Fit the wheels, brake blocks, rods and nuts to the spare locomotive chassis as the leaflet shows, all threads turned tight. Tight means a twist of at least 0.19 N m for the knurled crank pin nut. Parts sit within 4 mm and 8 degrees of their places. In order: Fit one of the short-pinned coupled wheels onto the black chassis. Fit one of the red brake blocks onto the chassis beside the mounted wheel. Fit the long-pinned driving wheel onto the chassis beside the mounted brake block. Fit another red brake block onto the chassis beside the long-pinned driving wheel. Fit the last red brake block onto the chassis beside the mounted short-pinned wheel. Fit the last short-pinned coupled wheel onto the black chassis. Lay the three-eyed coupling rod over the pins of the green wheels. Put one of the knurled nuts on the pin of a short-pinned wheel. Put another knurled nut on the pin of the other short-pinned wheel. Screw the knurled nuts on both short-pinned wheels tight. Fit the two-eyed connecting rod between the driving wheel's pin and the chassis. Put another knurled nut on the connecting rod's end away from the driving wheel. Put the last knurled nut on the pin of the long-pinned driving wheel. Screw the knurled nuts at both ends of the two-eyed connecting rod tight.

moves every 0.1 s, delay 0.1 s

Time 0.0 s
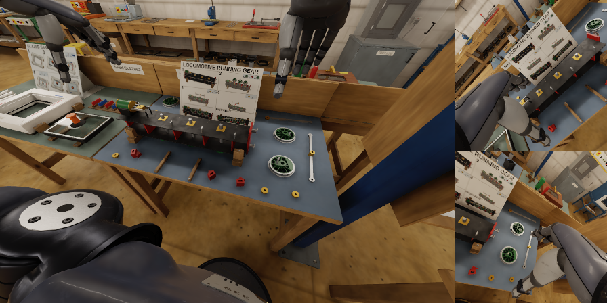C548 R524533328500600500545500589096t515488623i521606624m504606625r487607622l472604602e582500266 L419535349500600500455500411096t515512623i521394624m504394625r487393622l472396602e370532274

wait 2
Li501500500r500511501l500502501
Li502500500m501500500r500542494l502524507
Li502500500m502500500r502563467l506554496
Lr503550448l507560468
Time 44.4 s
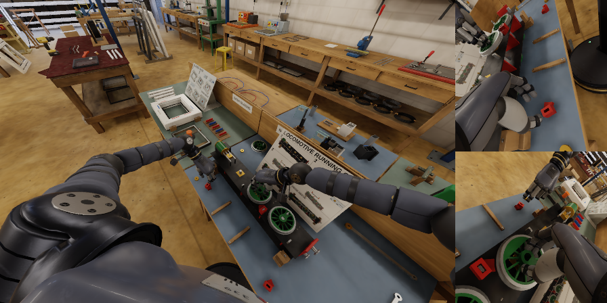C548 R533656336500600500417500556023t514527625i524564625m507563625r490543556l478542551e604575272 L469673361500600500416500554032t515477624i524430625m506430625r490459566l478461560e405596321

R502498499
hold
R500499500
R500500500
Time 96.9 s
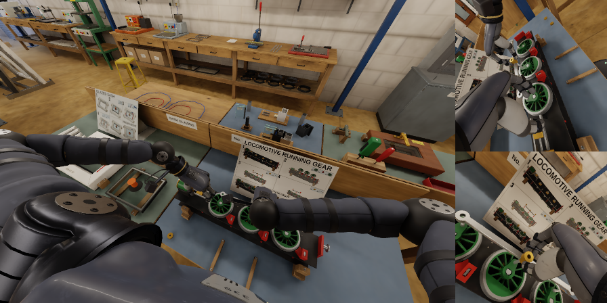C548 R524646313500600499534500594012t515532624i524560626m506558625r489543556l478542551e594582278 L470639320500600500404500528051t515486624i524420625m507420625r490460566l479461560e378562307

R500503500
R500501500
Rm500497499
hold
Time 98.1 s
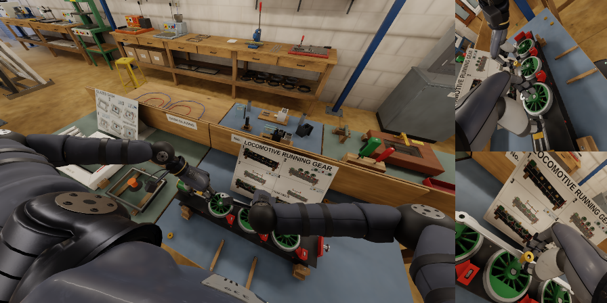C548 R524651313498600501537500593012t515532624i524560626m506558625r489543556l478542551e593585277 L470639321500600500404500528051t515486624i524420625m507420625r490460566l479461560e378562307

R500502500
R499502500
R500503500
hold
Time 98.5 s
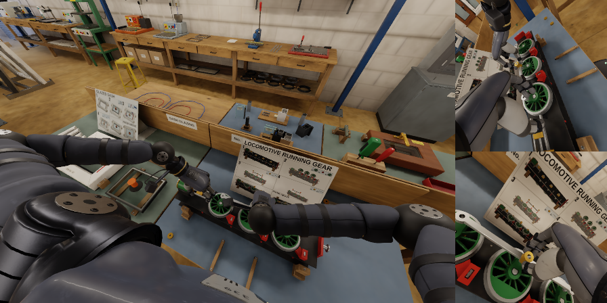C548 R524653313498600501537500593012t515532624i524560626m506558625r489543556l478542551e593586277 L470639320500600500404500528051t515486624i524420625m507420625r490460566l479461560e378562307

hold
hold
R500504500 L491509494500503500500t500495500i500505500m500505500
R500508500t502515496i498487495m500496498 L480520488500505500500
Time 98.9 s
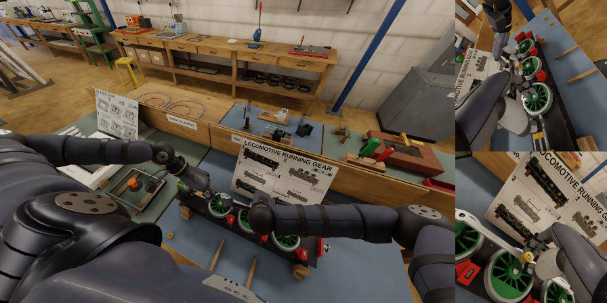C548 R524653313498600501537500593012t515532624i524559626m506558625r489543556l478542551e593587276 L470639320500600500404500529051t515486624i524420625m507420625r490460566l479461560e378561306

R500507500 L470529483500507500500t500495500i500505500m500505500
R500505500t502511497i498490497m500497499 L465534479500509500500i500502500m500501500
R500503499t500504499i499497499m500499500 L462537478500510500500t500488498i499506499m500506499r500500498l500499498
Rt500500499i499501500m500501500 L462538477500510500500t500497500i500502500m500502500r500499500l501500500
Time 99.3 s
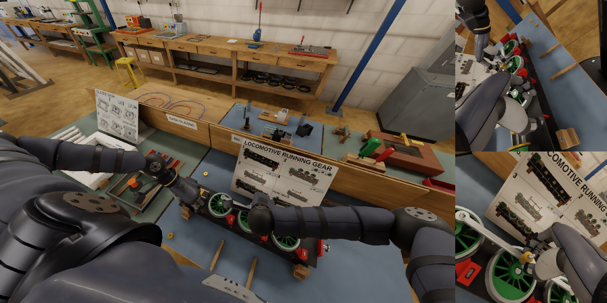C548 R524656314498600501537500593012t515531625i524559626m506558625r489543556l478542551e593588276 L458651313500600500408500538041t515481625i524425625m506426625r490460566l479461560e376558304

Rt500498500i500503500m500503500 L462538477500510500500t500490498i500506499m500506499r500500498l501500498
R500498499t500501500i499500500m500501500 L463536478500510500500t500505501i500498501m500498501r500500501l500500501
R502489498500499500500t500499500i500501500m500501500 L467531481500509500500
R507481494500496500500t500495500i500507500m500506500r500500501l500500501e512485499 L473526484500508500500
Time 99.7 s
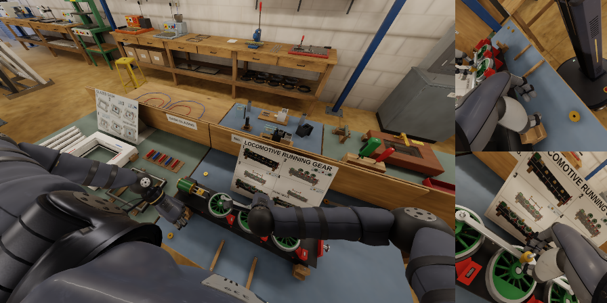C548 R524656313498600501537500593017t515530625i524562626m506560625r489543556l478542551e593588276 L442668303500600500414500551028t515473623i524430625m506430625r490460565l479461558e376558303

R521484479500489500500t500488500i500515499m500513500r500499504l501498503e530480486 L481519488500506500500i500499500m500499500
R534493465500482500500t500492500i500511499r501497505l501497504e546478469 L489511492
R539499455499477500500i500505499r500498506l500499504e550476457 L496504496501501501500
R537502450499473499500r500499503l500500503e549474449
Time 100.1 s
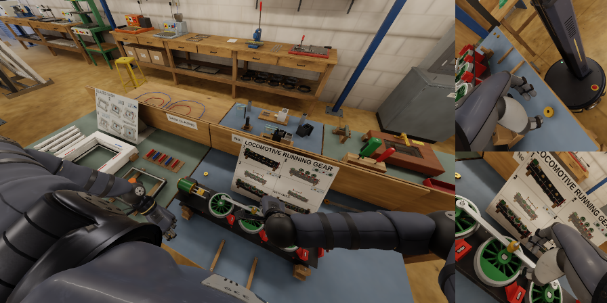C548 R535650302498600501517499599038t515520625i524574626m506572625r490540560l478539554e612577264 L433676298500600499419501558038t515479625i523427626m507427625r490460566l478461560e376561303

R533505448500470500500i500499500r500500502l500500503e547482432
R529507447500469500500r500500502e542492413
R528510446499469499500r500500502l501500502e531495404 L499500500
R529513447500468499500r500500502e518489407
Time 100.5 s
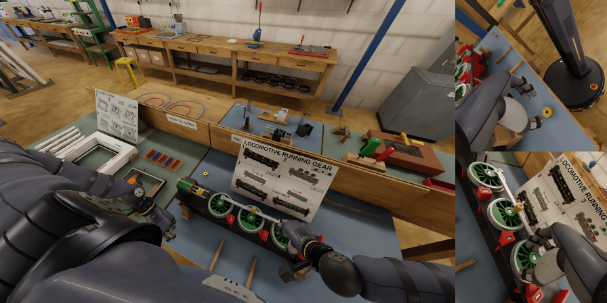C548 R548653279499600500472500596038t515520625i524573625m506573625r490540564l478539558e629572229 L432677298500600500419500559038t515479625i523427626m507427625r490460566l478461560e376561303

R529517450500468500500r500500502l501500501e508482423
R528518455500470500500e502477448
R523515467500478500500e500479474
R516511480499486500500e501485489
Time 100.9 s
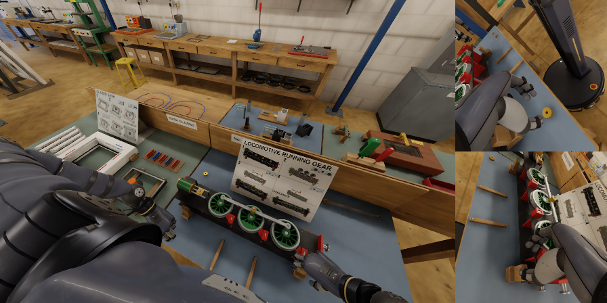C548 R560659259500600501432499573038t515520625i524573625m506573625r490540566l479540559e631563204 L432676298500600500419500559038t515479625i523427626m507427625r490460566l478461560e376561304

R512509486499489500500e499494492
R512508487499490500500e498498489
R512508485500490499500e498498488
R512508485500489499500e498499488
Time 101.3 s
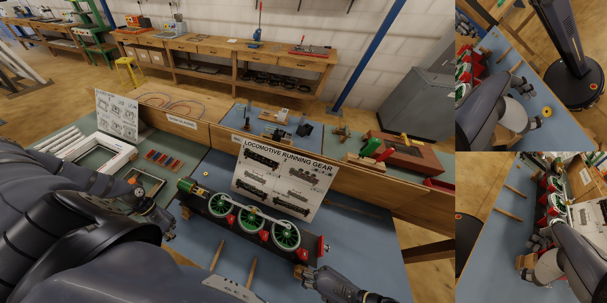C548 R565663252499600500422500563038t515520625i524573625m506573625r490540566l479539559e631561200 L432677298500600500419500559038t515479625i523427626m507427625r490460566l478461560e376561303

R512509485500489500500e498500490
R512509484500488500500e498499491
R514509484500488500500e497500487
R514510484500488500500e497502487
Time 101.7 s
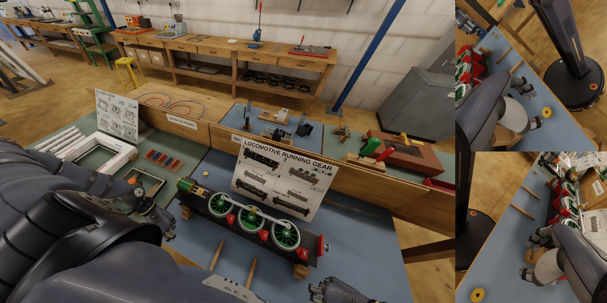C548 R571666245500600500413500549038t515520625i524573625m506573625r490540566l479539559e630561195 L432676298500600500419500559038t515479625i523427626m507427625r490460566l478461560e376561303

R513510483500488500500e497503489
R516512480500485500500e496505489
R521515475500481500500e497504491
R521515476500482500500e497505493
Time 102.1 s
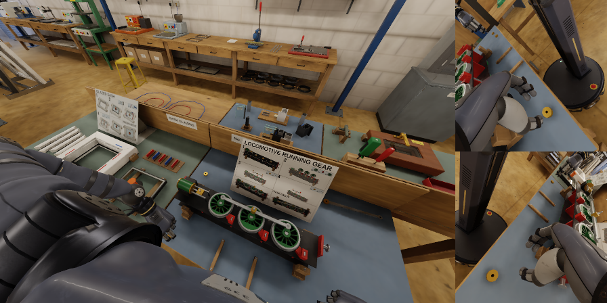C548 R577671238500600500405500531038t515520625i524573625m506573625r490540566l479539559e628563190 L432677298500600500419500559038t515479625i523427626m507427625r490460566l478461560e376561303

R516511483500487500500
R509506490500493500500
R503502497
R500501499
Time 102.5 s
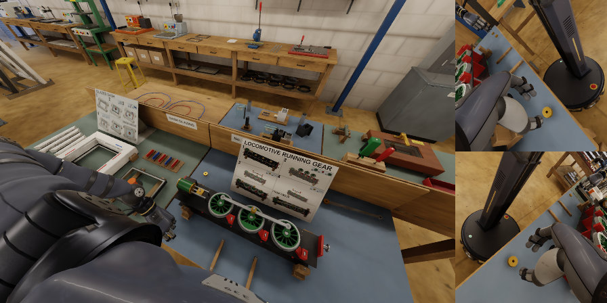C548 R584676230499600500401499512038t515520625i524573625m506573625r490540566l479539559e627564188 L432676298500600500419500559038t515479625i523427626m507427625r490460566l478461560e376561303

hold
hold
L500510501
L500520501500501499500
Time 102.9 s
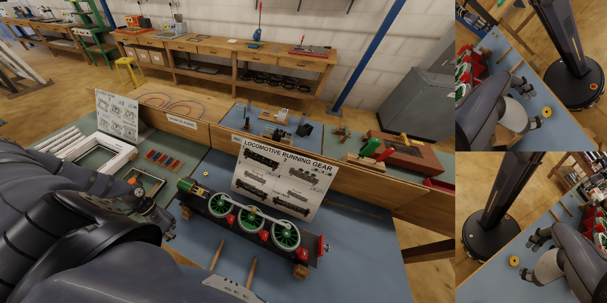C548 R584676229500600500401500511038t515520625i524573625m506573625r490540566l479539559e627564188 L432677298500600500419500559038t515479625i523427626m507427625r490460566l478461560e376561303

L499525501
L499526501
L499523501
L500518500e506515504
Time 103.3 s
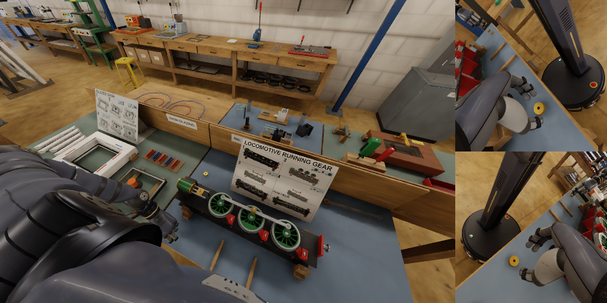C548 R584676229500600500401500511038t515520625i524573625m506573625r490540566l479539559e627564188 L432688298501600500420501559038t515479625i523427626m507427625r490460566l478461560e378570304

L500511500
L500505500
hold
L500502500
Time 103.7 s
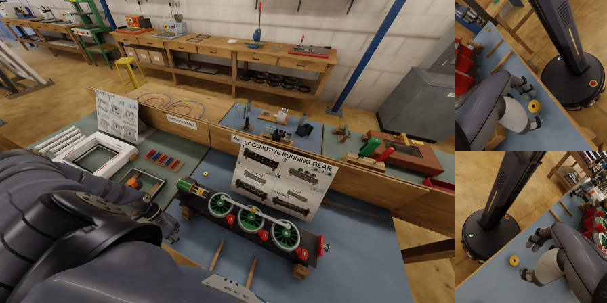C548 R584676229500600500401500511038t515520625i524573625m506573625r490540566l479540559e627564188 L432692299500600500419500559038t515480625i523427626m507427625r490460566l478461560e379574305

Lt500494500i500506500m500505500
hold
Li500506500m500505500
Lt500493500i500507500m500505500
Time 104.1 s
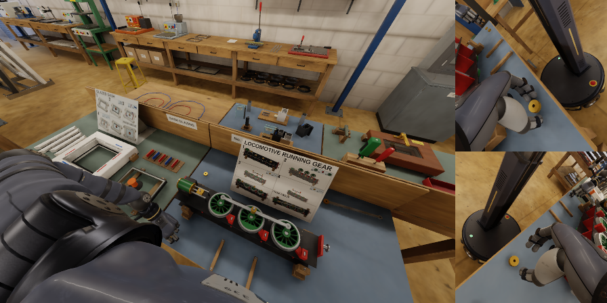C548 R584676229500600500401500511038t515520625i524573625m506573625r490540566l479539559e627564188 L432692299500600500419500559032t515478625i523431626m506431625r490460566l478461560e379574305

Li500506500m500505500
Lt500493499i500507499m500505500
Lt500491499i500507499m500506500
Li500506500m500506500
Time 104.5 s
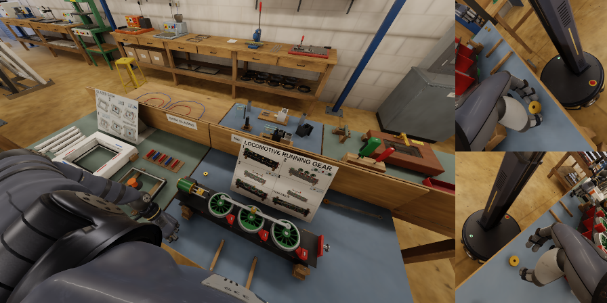C548 R584676229500600500401500511038t515520625i524573625m506573625r490540566l479539559e627564188 L432692299500600501419500559023t515476625i524438626m506437626r490460566l478461560e379574305

Lt500497499i500505500m500506500
L501503499t500492498i500501499m500502499
Lt501484496i499503498m499504497r500500498l501500498
Lt502477494i499505498m499505497r500500497
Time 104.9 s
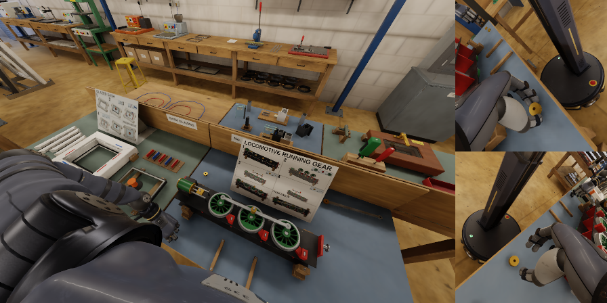C548 R584676229500600500401500511038t515520625i524573625m506573625r490540566l479539559e627564188 L432692299500600501419500559020t515475625i524441625m506441625r490460565l479461559e379574305

Li499506497m499507496r500500497l501500497
Li499508497m500508496r500500497
Li498508497r500500497l501500497
Lm500508497r500500497
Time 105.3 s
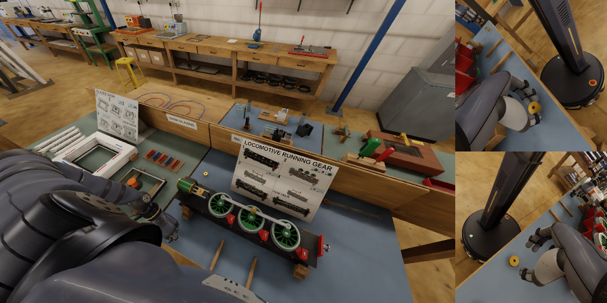C548 R584676229500600500401500511038t515520625i524573625m506573625r490540566l479539559e627564188 L432692299500600501419500559017t515473624i524441625m506440625r490460562l479461556e379574305

Lr500500497l500500498
L501496499r500499497l500500498
L502485499
L509474503m500509496r500499498l500499498
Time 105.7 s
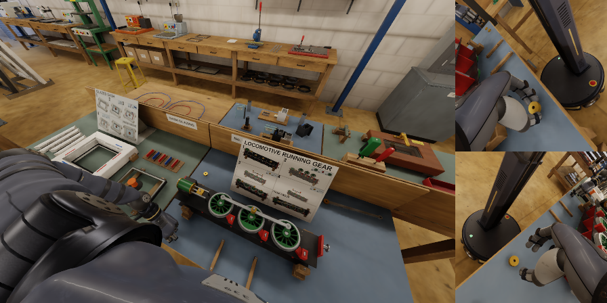C548 R584676229500600500401500511038t515520625i524573625m506573625r490540566l479540559e627564188 L432690298500600500420500559017t515473624i524441625m506440625r490459558l479461553e379574305

L524468507
L537465510499499500500
L544463513t501481495r499499499l500499499
L546462515500499500500
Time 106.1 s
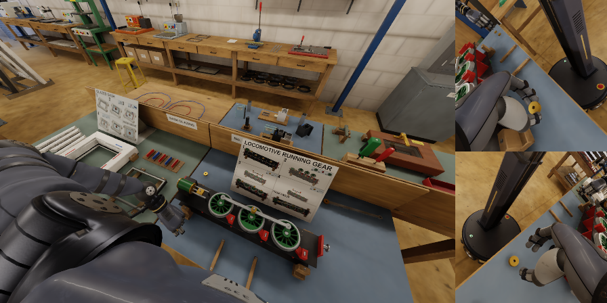C548 R584676229500600500401500511038t515520625i524573625m506573625r490540566l479539559e627564188 L446674303500600500419500559018t515473624i524441625m507440625r490459557l479459552e378567306

L547463516
R500500501500499500500 L547465518r500498499
R500500500 L549467521499499500500
L550471525
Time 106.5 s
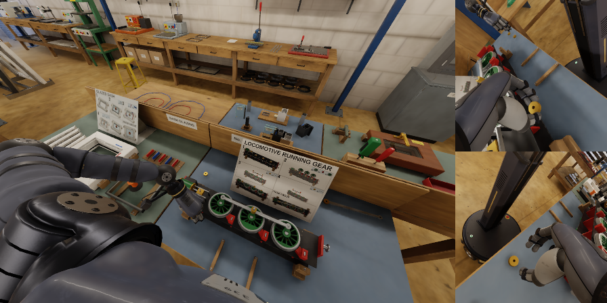C548 R584676230500600500401500511038t515520625i524573625m506573625r490540566l479540559e627564188 L465660310500600500419500558017t514473625i523441625m507440625r490457556l478459551e381570309

L549475529500500500500e529523526
R500500500 L545479530500501500500e532520527
L539484529
L529492522500501499500
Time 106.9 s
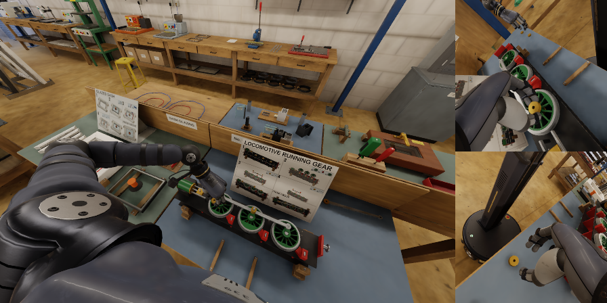C548 R584676229500600500401500511038t515520625i524573625m506573625r490540566l479539559e627564188 L485649322500600499419500559017t514473625i523441625m507440625r490457556l478459551e392580320

L517501513
L507505505
hold
hold
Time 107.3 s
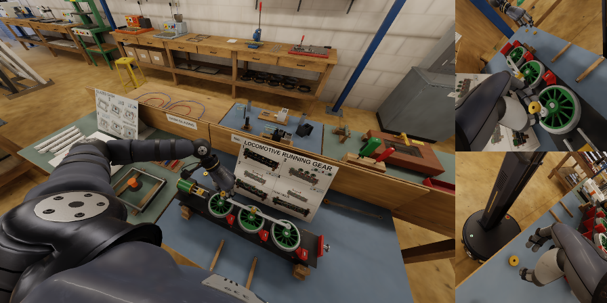C548 R584676229500600500401500511038t515520625i524573625m506573625r490540566l479539559e627564188 L492649327501600499420501559017t514473625i523441625m507440625r490457556l478459551e400584325

Lt503481495l500499500
hold
L499502501
L498506501
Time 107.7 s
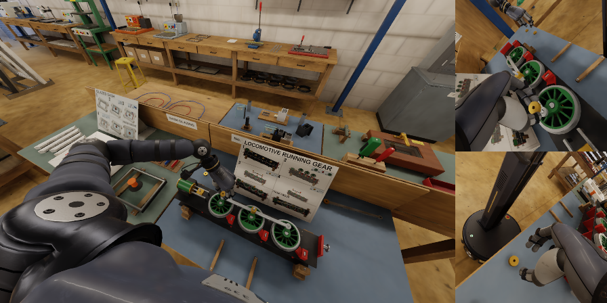C548 R584676229500600500401500511038t515520625i524573625m506573625r490540566l479539559e627564188 L492649327501600500420501559017t515473625i524441625m507440625r490456556l478458551e400584325

L498509501
L499509500
L500507500
L500505500
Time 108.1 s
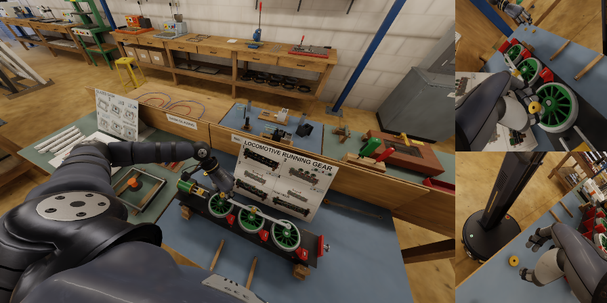C548 R584676229500600500401500511038t515520625i524573625m506573625r490540566l479539559e627564188 L492653328501600500419501559017t515473625i524441625m507440625r490456556l478458551e401586324

L500504500
hold
hold
hold
R498516499e501511508
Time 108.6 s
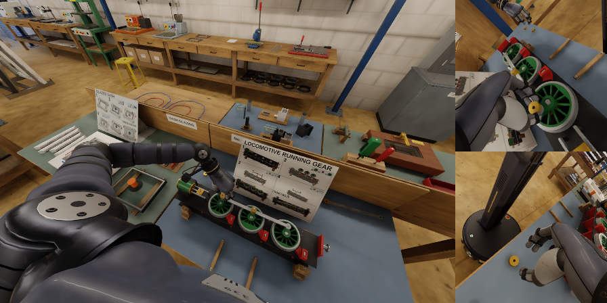C548 R584676229500600500401500511038t515520625i524573625m506573625r490540566l479539559e627564188 L492654328501600500420501559017t515473625i524441625m507440625r490456556l478458551e401586324

R497532498500501499500
R497535498 L499500500500500501500
R499528500
R500517499500500500500 L500500500
